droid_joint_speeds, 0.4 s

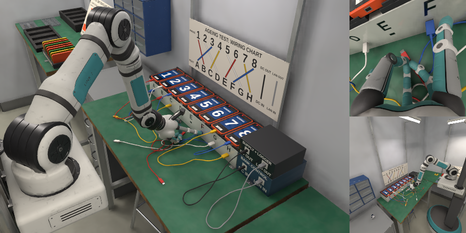R joints -33 55 110 -150 32 -21, 618 282 19, 70 14 -70, -64 -31 -70, 2, tips 0 -8 143, 95 -31 143, 7 8 144, -6 5 143, -89 -29 145. Torso joints 737. Base. Camera 34 -646 861, 43 71 -57, 85 -52 -1

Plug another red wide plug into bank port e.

[-0.06, -0.09, 0.01, 0.29, -0.09, -0.08, 0.98, 0.000, -0.005, 0.012, 0.030, -0.010, -0.027, 0.002, 0.004, 0.010, -0.002, 0.003, 0.008, -0.060, -0.020, -0.040, 0.000, 0.000, 0.000, 0.000]
